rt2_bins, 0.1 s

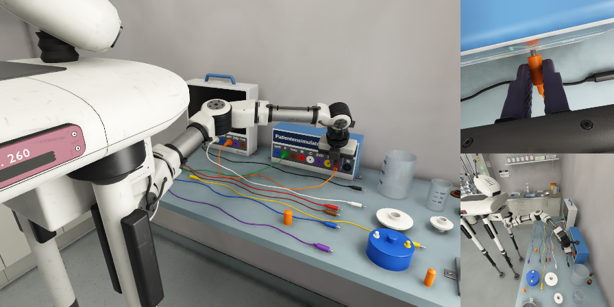R 864 -312 59, 39 1 -92, 0 -100 0, 13. Base. Camera -103 -472 535, 77 47 -42, 51 -86 -2

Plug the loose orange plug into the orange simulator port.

0 131 128 128 128 128 128 255 128 128 128
